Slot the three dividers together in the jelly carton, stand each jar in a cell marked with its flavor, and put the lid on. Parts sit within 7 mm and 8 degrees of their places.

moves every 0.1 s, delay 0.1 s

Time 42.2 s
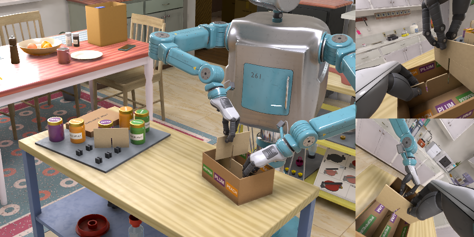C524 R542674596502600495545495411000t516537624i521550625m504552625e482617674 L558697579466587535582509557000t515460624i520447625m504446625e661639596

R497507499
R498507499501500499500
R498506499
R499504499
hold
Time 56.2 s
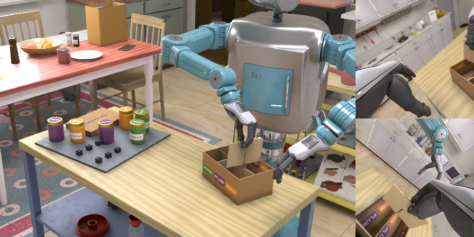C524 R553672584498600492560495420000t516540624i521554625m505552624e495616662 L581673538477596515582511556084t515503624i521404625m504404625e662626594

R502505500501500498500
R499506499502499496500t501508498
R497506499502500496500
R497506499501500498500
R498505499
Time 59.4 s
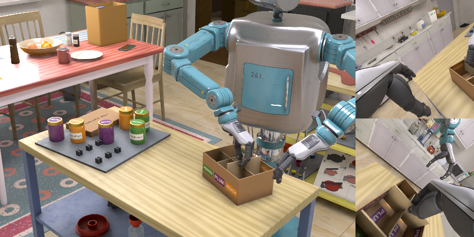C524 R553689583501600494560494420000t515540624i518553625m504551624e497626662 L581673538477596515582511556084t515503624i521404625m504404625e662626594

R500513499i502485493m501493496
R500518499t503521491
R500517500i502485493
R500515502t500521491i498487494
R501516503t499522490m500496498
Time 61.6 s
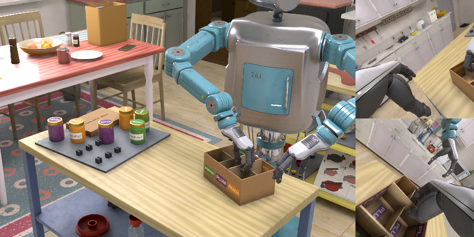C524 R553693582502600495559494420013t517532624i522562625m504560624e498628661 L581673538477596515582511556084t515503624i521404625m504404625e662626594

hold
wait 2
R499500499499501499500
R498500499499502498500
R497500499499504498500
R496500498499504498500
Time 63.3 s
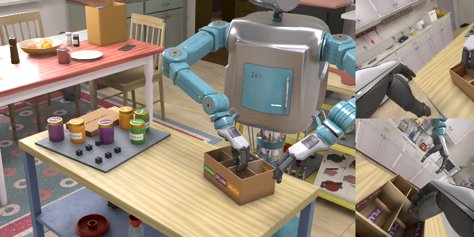C524 R551692581508599491550488414001t515537624i522553626m504552626e495629664 L581673538477596515582511556084t515503624i521404625m504404625e662626594

Rt502520492i498489494m501494496
R500501500t503528488i498486492m501491495
R501501500499499500500t503525488
R502501500499498501500t503525489i500485493
R502502501500498501500t503524489i501484492m500490495
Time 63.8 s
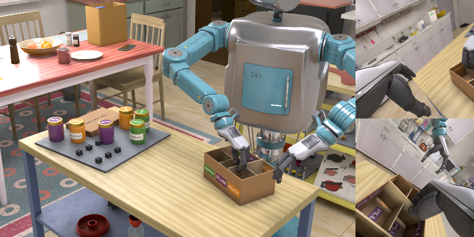C524 R551693581508599490551488415000t515540623i519552625m505551625e495630664 L581673538477596515582511556084t515503624i521404625m504404625e662626594

R501506501500498501500
R501510501499498501500
R501511500
R500509499
R500506500
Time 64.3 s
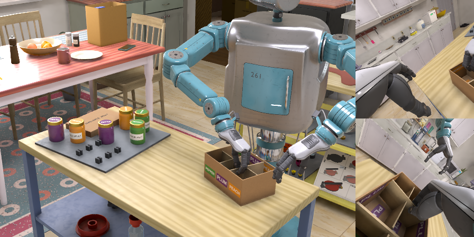C524 R552696581506599489554488416000t514540623i517552624m503550625e496632663 L581673538477596515582511556084t515503624i521404625m504404625e662626594

R500504500
hold
hold
R500503499
hold
R501503498
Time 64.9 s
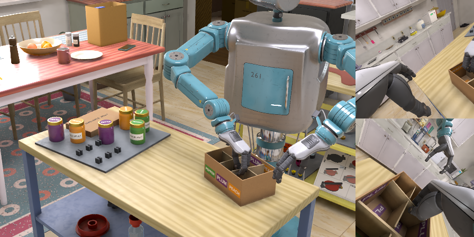C524 R552696581506599489554487416000t514540623i517552624m503550625e497632663 L581673538477596515582511556084t515503624i521404625m504404625e662626594

hold
hold
Rt502524489i503483492m502492496
hold
hold
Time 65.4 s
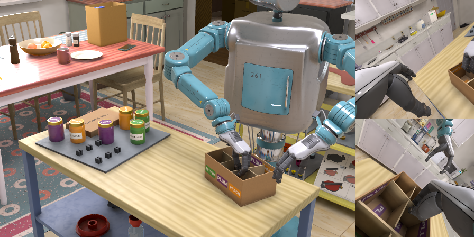C524 R552696580506599489554487416000t514540623i518552624m504550625e497632663 L581673538477596515582511556084t515503624i521404625m504404625e662626594

Rt501513495i502491496m500496498
Rt499500500i499500500m499500500
Rt500499500i499501500m499501500
Rt500499500i498501500m499502500
Rt500498500i499502500m500502500
Rt500498500i499502500m500503500
Rt500492500i501508500m500509500
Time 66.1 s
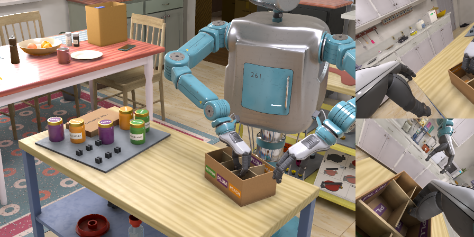C524 R552697580506599489554488416003t514537624i516555625m504553625e497632663 L581673538477596515582511556084t515503624i521404625m504404625e662626594

Rt501493500i503507500m500509500
Rt501496500
Rt501499501i503502501
hold
hold
R500495500i501500500
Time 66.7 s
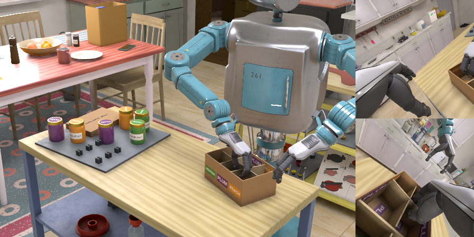C524 R552697580506599489553488416017t515531624i520562625m504562625e497632663 L581673538477596515582511556084t515503624i521404625m504404625e662626594

R500488500
R499478500t500495500i500505500m500505500e495484500
R498467502t500490500i500511500m500511500
R490467510501497501500t500485500i500516500m500515500
R477478522501494501500t500482500i500517500m501517500
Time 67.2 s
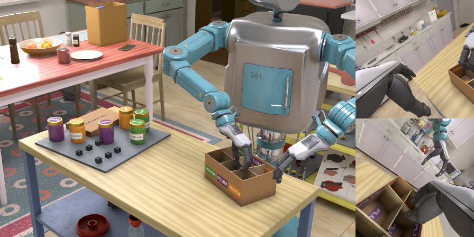C524 R551686581506599489554488417030t515524625i521570625m504570625e493624664 L581673538477596515582511556084t515503624i521404625m504404625e662626594

R467490530501492501500t500481500i500518500m501518500
R462498535501492501500t500481500i500518500m500518500
R462500536501491501500t500482500i500518500m500518500e471500535
R462501537502491501500t500483498i500513499m500517500e474500536
R462502536502491501500i500508499e477502537
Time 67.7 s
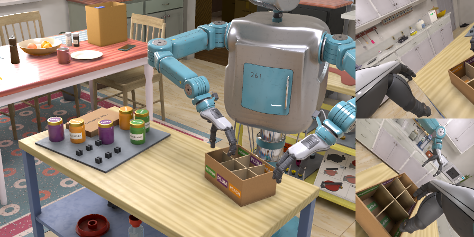C524 R533682598505599491566490425088t515495625i521599626m504598626e477623682 L581673538477596515582511556084t515503624i521404625m504404625e662626594

R462502536502491501500i500505499e481504536
R462501536502491501500e483502538
R462501536502491501500
R462501536501491501500
R461501536501491501500
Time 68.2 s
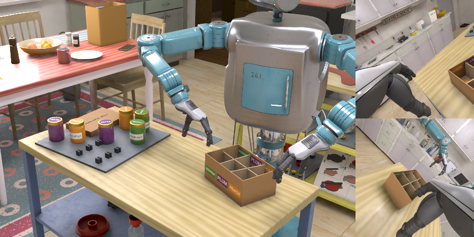C524 R512682618504600495577493437096t515488623i521604625m504606625e468625703 L581673538477596515582511556084t515503624i521404625m504404625e662626594

R461501536502491501500
R462501536502491501500e495497528
R462501536502491501500e496495527
R462501536501491502500e497495525
R462501536501491502500
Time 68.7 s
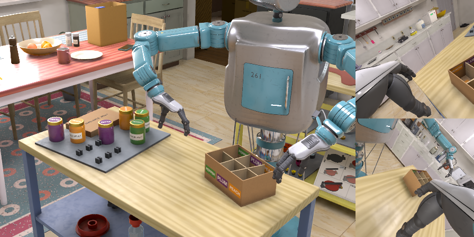C524 R491683638503600497587496451096t515488623i521604625m504606625e465624719 L581673538477596515582511556084t515503624i521404625m504404625e662627594

R462500535502491501500
R462501535502491501500
R462501536502491501500
R463501535501491501500
R464501533501491502500
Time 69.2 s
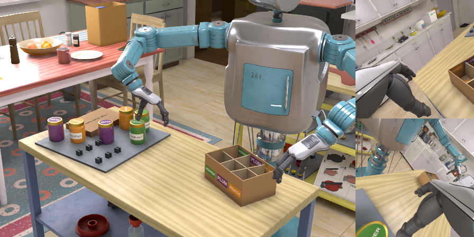C524 R470683657502600499594498466096t515488623i521604625m504606625e465623729 L581673538477596515582511556084t515503624i521404625m504404625e662626594

R470501528501493502500
R479500520501496501500
R488500511501497501500
R495500504
hold
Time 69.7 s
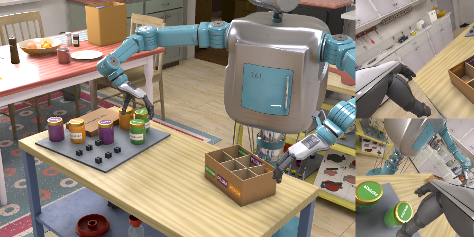C524 R458683668500600500597500476096t515488623i521604625m504606625e465623731 L581673538477596515582511556084t515503624i521404625m504404625e662626594

hold
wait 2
Rm500499500
Ri498502499m500485500
Ri496502499m500456487
Ri495502499m501443463
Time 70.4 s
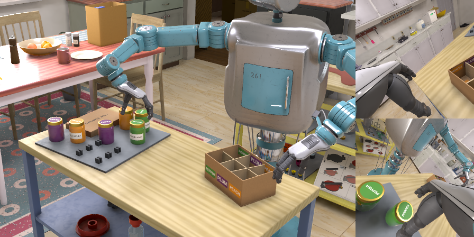C524 R458683668500600500597500476092t515488623i519603625m504587624e465623731 L581673538477596515582511556084t515503624i521404625m504404625e662626594

Rm502458454
Rm502481467
hold
Rm500498493
Rm500500495
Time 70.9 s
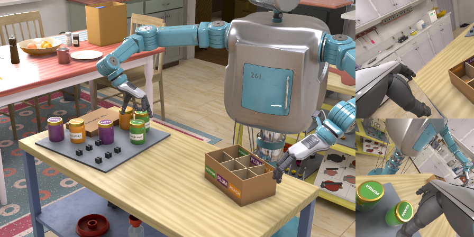C524 R458683668500600500597500476072t515488623i516605624m506543578e465623731 L581673538477596515582511556084t515503624i521404625m504404625e662626594

Rt500510501i499495501m500500496
R500501500t500515501i499489501
Rt500513501i500488501
Rt500505500i500494500
Rt500502500i500498500
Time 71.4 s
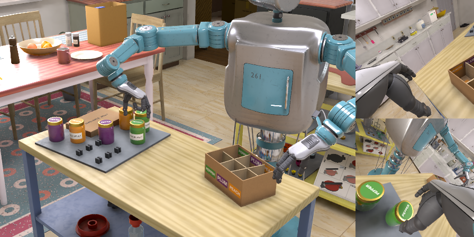C524 R458683668500600500597500476051t515502624i515592625m506543574e465623731 L581673538477596515582511556084t515503624i521404625m504404625e662626594

Ri500497500
hold
Ri500498500
R500502500
R500507500
R500512500
R500515500e500501497
R500515500t500506500i500494500
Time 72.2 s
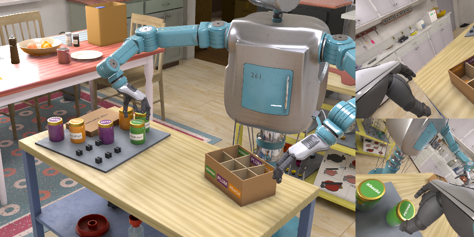C524 R458687668500600501597500476049t515503624i515591625m506543574e465624730 L581673538477596515582511556084t515503624i521404625m504404625e662626594

R500513500
R500509501i500494500
R500504500t500505500i500494500
Rt500504500i500494500
Rt500504500i500499500
